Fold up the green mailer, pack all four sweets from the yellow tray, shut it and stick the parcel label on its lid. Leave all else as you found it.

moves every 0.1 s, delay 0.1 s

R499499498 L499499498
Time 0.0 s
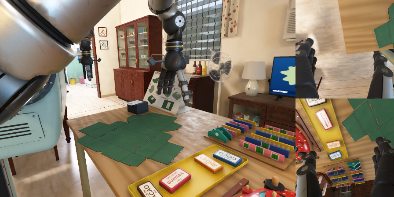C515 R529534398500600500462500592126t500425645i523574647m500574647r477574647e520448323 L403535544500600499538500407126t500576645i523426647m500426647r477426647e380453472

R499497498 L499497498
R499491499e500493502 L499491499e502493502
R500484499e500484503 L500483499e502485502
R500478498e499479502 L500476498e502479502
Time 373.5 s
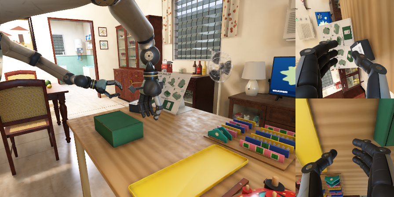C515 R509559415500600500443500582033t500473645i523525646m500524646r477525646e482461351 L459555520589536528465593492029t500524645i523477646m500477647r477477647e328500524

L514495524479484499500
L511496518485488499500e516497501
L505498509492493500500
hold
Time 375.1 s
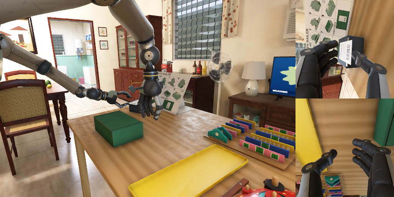C515 R509559415500600500442500582033t500473645i523525646m500524646r477525646e482461351 L469578531586529541481594473030t500524645i523477646m500477647r477477647e345517516

L510511516
L509503515
L506499509
hold
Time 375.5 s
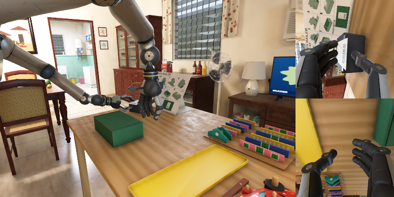C515 R509559415500600500442500582033t500473645i523525646m500524646r477525646e482461351 L474583538587525542484596477030t500524645i523477646m500477647r477477647e349519513

L499498500
L499498500
hold
hold
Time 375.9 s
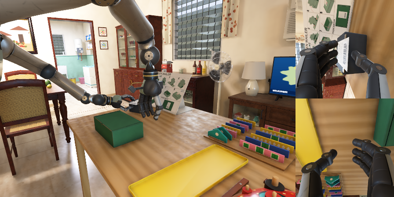C515 R509559415500600500442500582033t500473645i523525646m500524646r477525646e482461351 L474582538587525542483596477030t500524645i523477646m500477647r477477647e349519513

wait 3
L500499500t500487500m500506501
Lt500480494m500513496
Lt500480493m500513496
Lt500480491m500513495
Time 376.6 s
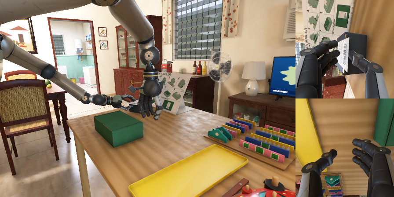C515 R509559415500600500442500582033t500473645i523525646m500524646r477525646e482461351 L475583538587525542483596477005t500509642i523477646m500487644r477477647e349519513

Lt500484493m500512495
Lt500485493m500512494
Lt500485494
Lt500485493
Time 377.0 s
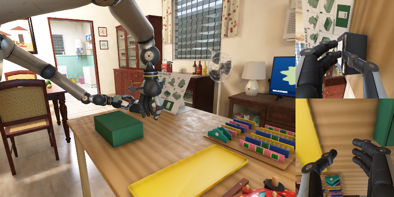C515 R509559415500600500442500582033t500473645i523525646m500524646r477525646e482461351 L475582539587525542484596477000t500501640i523477646m500488644r477477647e350519513

Lt500485493m500513494
Lt500485492
Lt500487492m500515493
Lm500516493
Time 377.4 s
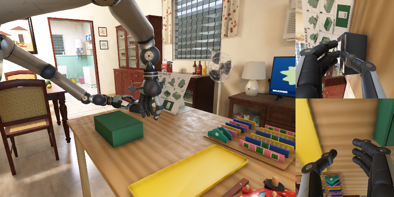C515 R509559415500600500442500582033t500473645i523525646m500524646r477525646e482461351 L475583539587525542484596477000t500497640i523477646m500485644r477477647e349519513

L498498497
L493496490
L486493480
L479488471e485495506
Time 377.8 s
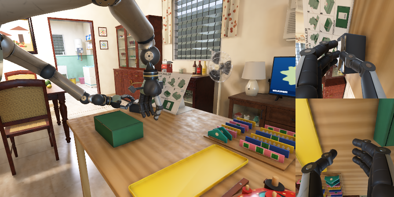C515 R509559415500600500442500582033t500473645i523525646m500524646r477525646e482461351 L472581534587525542483596477000t500497639i523477646m500485644r477477647e346519514

L477483466e484493507
L479475468e483491507
L482469472e483488508
L489461484498500501500e484481511
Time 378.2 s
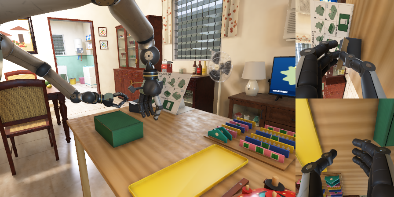C515 R509559415500600500442500582033t500473645i523525646m500524646r477525646e482460351 L462571521587526542483596477000t500496639i523477646m500485644r477477647e338514518

L496454494496500502500e485475513
L500449500495500503500e486472512
L500453501495500503500e488473510
L500469501497500502500
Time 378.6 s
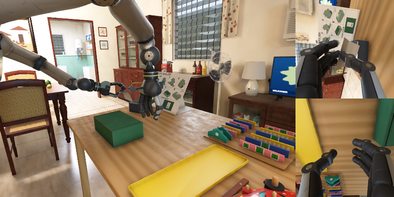C515 R509559415500600500442500582033t500473645i523525646m500524646r477525646e482461351 L461552520586532540480593470000t500496639i523477646m500485644r477477647e331503523

L500489500
hold
hold
hold
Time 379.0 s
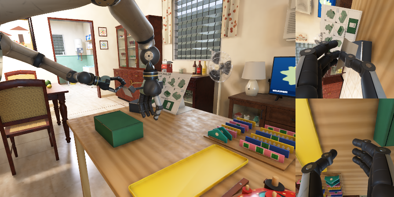C515 R509559415500600500442500582033t500473645i523525646m500524646r477525646e482461351 L462549520586533540479593469000t500496639i523477646m500485644r477477647e331501523

hold
L499500498
hold
hold
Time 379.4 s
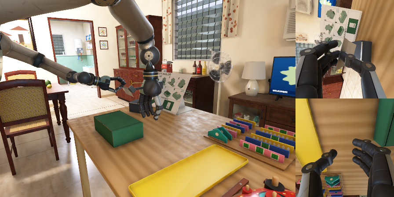C515 R509559415500600500442500582033t500473645i523525646m500524646r477525646e482461351 L461549520586533540479593469000t500496639i523477646m500485644r477477647e331502523

hold
L499500473500505500500
L499500448500509500500
L498500438500510500500e511508497
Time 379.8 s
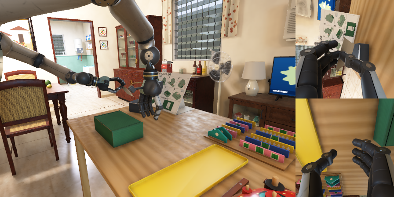C515 R509559415500600500442500582033t500473645i523525646m500524646r477525646e482461351 L461550509588533534476593471000t500496639i523477646m500485644r477477647e331503523

L499500438500510500500
L499501438501511500500
L499502440500511500500
L499501442500510500500e518513493
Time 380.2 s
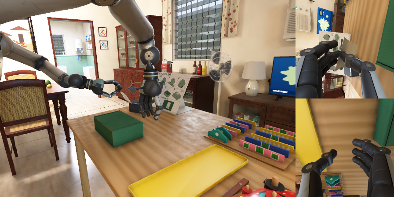C515 R509559415500600500442500582033t500473645i523525646m500524646r477525646e482461351 L461550483592533520472593475000t500496639i523477646m500485644r477477647e337509521

L498501447500509499500e519512493
L498501455500508499500
L499500464500507500500
L499500479
